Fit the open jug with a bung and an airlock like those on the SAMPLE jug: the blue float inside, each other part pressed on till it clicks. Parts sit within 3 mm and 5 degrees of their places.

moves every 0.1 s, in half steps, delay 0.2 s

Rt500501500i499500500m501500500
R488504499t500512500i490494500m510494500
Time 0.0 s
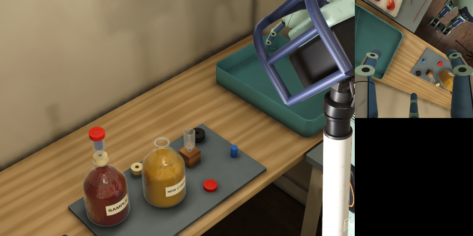C541 R583743605500600499426499433142t500418647i571541647m429541647e599674520

R470508498
R443518495t500510499i491495499m509495499
R420528493t500507499i491495499m509495499
R405536490500498500500t500506500i490495500m510495500
R400540489499496502500t500506500i490494500m510494500
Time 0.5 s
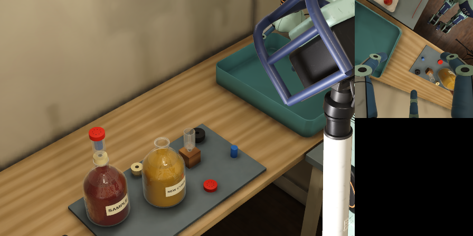C541 R571746604501600499426500433118t500432646i558534647m442534647e596675522

R400542487499486502500t500506500i489494500m511494500
R401544488502474501500t500507500i490494500m510494500
R403546486502466501500t500508500i490494500m510494500
R404548485501462503500t500508500i490494500m510494500
R407550484499462502500t500509500i496497500m504497500
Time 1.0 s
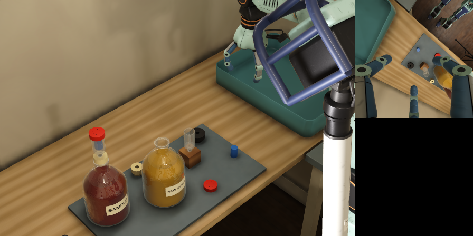C541 R544758601501600500439500421088t500443647i543525647m457525647e587679527

R407552484499464502500t500509500i496497500m504497500
R408554482501464503500t500511500i497498500m503498500
R409554481501464503500t500504500i492496499m508496499
R412554480502464501500t500517497i475486492m525486492
R410558479502464501500t500507499i492496498m508496498
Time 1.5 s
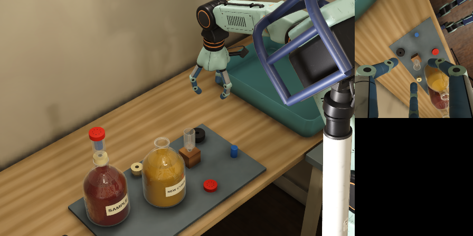C541 R519772596501600499470500405066t500456647i535520646m465520646e574687533

R411560477501464503500t500501500i506504501m494504501
R414564477499464502500i514508504m486508504
R417564476501464503500t500496501
R419566476501464503500
R421566474502464501500
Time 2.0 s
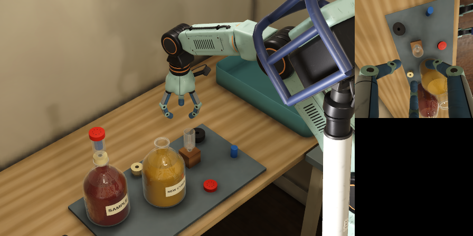C541 R495789589501600500505500400062t500460646i533519646m467519646e558700537

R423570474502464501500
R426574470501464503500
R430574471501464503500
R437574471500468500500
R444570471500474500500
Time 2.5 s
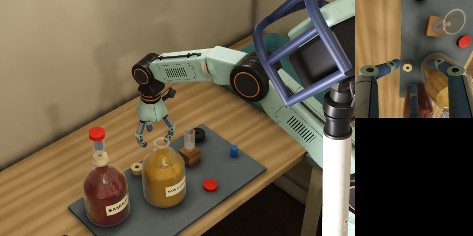C541 R474809582500600500538500408064t500460646i534520647m466520647e544718537

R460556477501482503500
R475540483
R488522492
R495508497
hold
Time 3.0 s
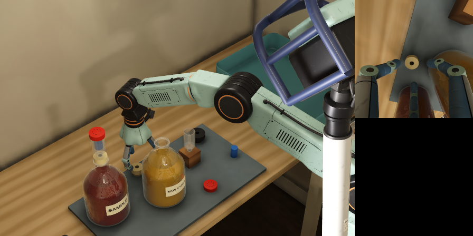C541 R465822576500600500551500414064t500460646i535520647m466520647e536730536

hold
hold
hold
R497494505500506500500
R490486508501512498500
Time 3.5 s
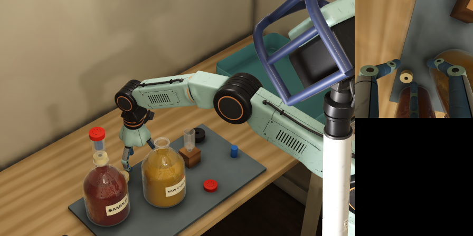C541 R464822576500600500551500414064t500460646i535520647m466520647e536730536

R485482511499522497500
R480480511499530497500
R477482508501534498500
R477484506501532498500
R480488501500526500500
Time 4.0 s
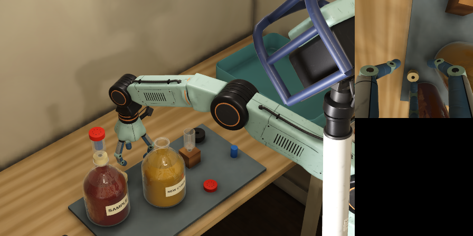C541 R460818578502600500530500405064t500460646i535520647m466520647e534738536

R482492497500522500500
R485496494498520499500
R488502489498520499500e486578495
R491506484501522498500e490526493
R494508481501524498500
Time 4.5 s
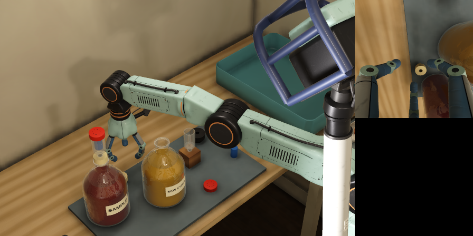C541 R455816577502600500508499400064t500460646i535520647m466520647e530755536

R493510478498530499500e494508491
R493516475497534498500e497508491
R494518477499534497500e498484489
R499518480499530497500e501472491
R501520484498520499500e502480494
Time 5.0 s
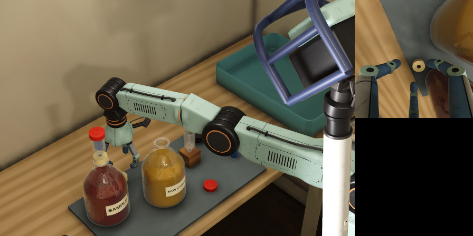C541 R454819571504600499480499402064t500460646i535520647m465520647e529754533

R501516488500512500500
R500512493
R499504497
R500500500
hold
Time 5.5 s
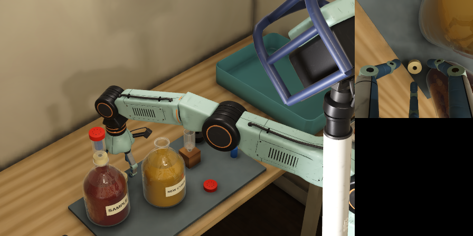C541 R454823569505600498470500405064t500460646i535520647m466520647e529750532

hold
R493512495t500504500i497498500m503498500
R488524492t500508499i490494498m510494498
R490534493t500504500i496498500m504498500
R495534497t500506499i493496498m507496498
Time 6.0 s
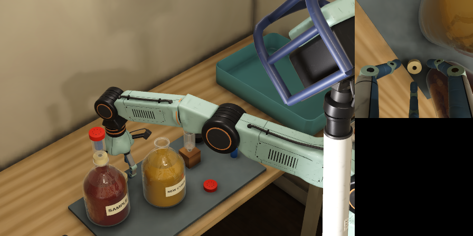C541 R453825568505600498470499405057t500464646i532518646m469518646e528755532

R499528497t500517495i480488492m520488492
R500518500t500504499i495497499m506497499
R500508500t500513496i484491494m516490494
R500506500t500493503i509505504m492505504
Rt500493503i510506504m491506503
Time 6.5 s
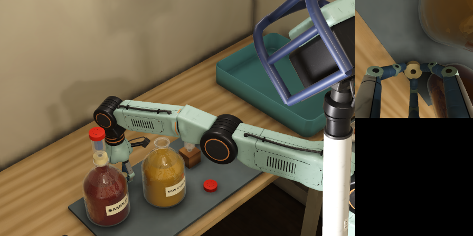C541 R452831567505600498470499405034t500473644i520512643m479512644e528760531

Rt500501501i499499501m502499500
Rt500521492i475485487m526485487
Rt500535482i459476471m541476471
Rt500501500i500500501m500500501
Rt500515494i483491492m517491492
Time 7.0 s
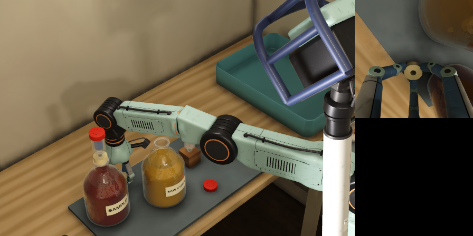C541 R452832567505600498470500405031t500474645i520511644m480511645e528761531

Rt500528485i469482478m531482478
Rt500535478i461477466m539478466
Rt500534479
Rt500533480i462478467m538478467
Rt500532481
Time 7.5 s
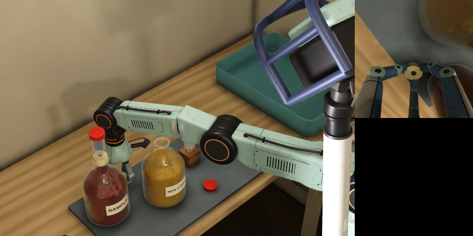C541 R452832567505600498470500405028t500477644i519511644m481511644e528760531

Rm537478469
R500496500
R500480500
R500458500
R499430497
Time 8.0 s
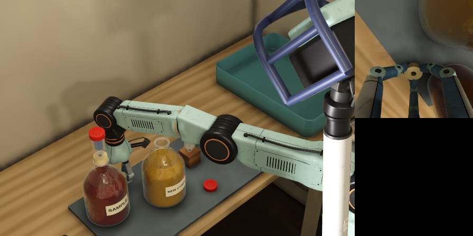C541 R452830567505600498470500405028t500477644i518512644m481510644e528759531

R502408494
R510400485i463477468m538479468
R520398478
R533402469
R543408466
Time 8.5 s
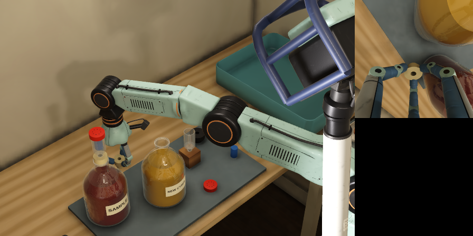C541 R454806564504600498470500405028t500477644i518511644m481510644e530737530

R552410470
R558412477498500499500
R561412482
R565418484
R568434486
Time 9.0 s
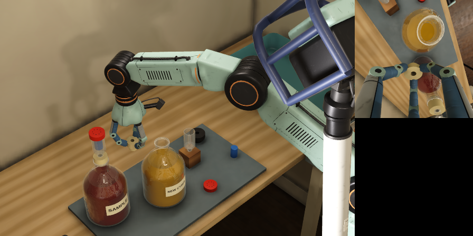C541 R468781557504600498470499405028t500477644i518511644m481510644e545705524

R565452487
R552476488
R536496491
R516504494
hold
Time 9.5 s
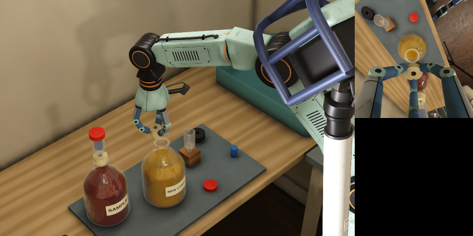C541 R484771554504600498470499405028t500477644i518511644m481510644e559690520

R500500500
Rt500531481i463476468m539480468
R502500501
R507504507
R513506514
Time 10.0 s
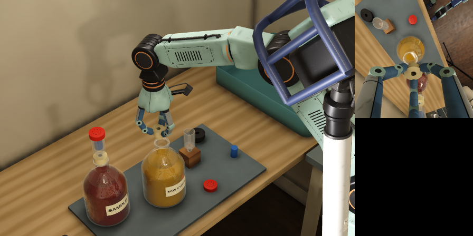C541 R484771553505600498470499405028t500477644i519511644m482511644e559690519

R511512512
R505516506
R501520503
R500524500
R500526500
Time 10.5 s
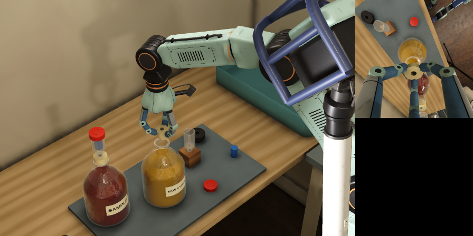C541 R486775556505600498470499405028t500477644i519510644m483512644e559690521

R500524500i462477467m536478469
R500520500
R500520500
R500526500
R503532499t500533480i461479468
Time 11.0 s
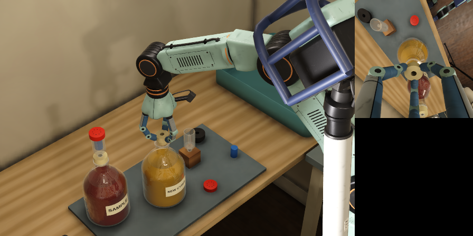C541 R486779556504600498470499405029t500476644i520510644m482512644e558691521

R503536499
R504534501
Ri464480473m541476466
hold
hold
